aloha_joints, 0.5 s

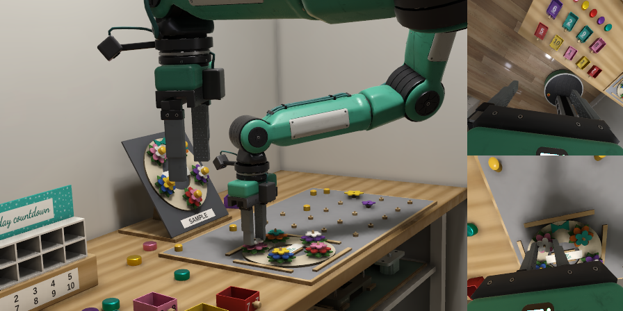R joints 11 18 -34 84 21 -84 55, 485 -187 47, 0 0 -100, -42 -91 1, 32. L joints 30 63 -44 116 64 -91 43, 467 363 310, 0 0 -100, 0 -100 0, 110. Torso joints 945. Base. Camera 236 1246 483, 19 -96 -18, -98 -19 -4
[0.524, 1.099, -0.772, 2.029, 1.124, -1.583, 0.746, 1.00, 0.200, 0.320, -0.599, 1.472, 0.375, -1.471, 0.959, 0.29, 0.945, 0.000, 0.000, 0.000]

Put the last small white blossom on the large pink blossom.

[0.524, 1.099, -0.772, 2.029, 1.124, -1.583, 0.746, 1.00, 0.201, 0.318, -0.600, 1.464, 0.373, -1.465, 0.957, 0.38, 0.945, 0.000, 0.000, 0.000]
